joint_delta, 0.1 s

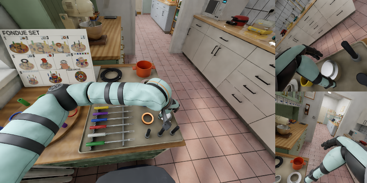R joints 141 90 -54 107 141 -122 125, 397 -223 497, 35 42 -84, 92 -33 22, 81, tips 13 -10 103, 18 89 104, 3 90 105. L joints 92 17 -65 106 83 -84 63, 374 -175 52, 0 0 -100, -36 93 0, 70, tips 13 2 104, 20 -80 106, 5 -80 105. Torso joints 167. Base. Head -6 36. Camera 197 -11 427, 65 -9 -76, -11 -99 2

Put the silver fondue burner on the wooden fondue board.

Ri500500500 L478500488498475513488495t500496500i500502500m500504500 B500500500
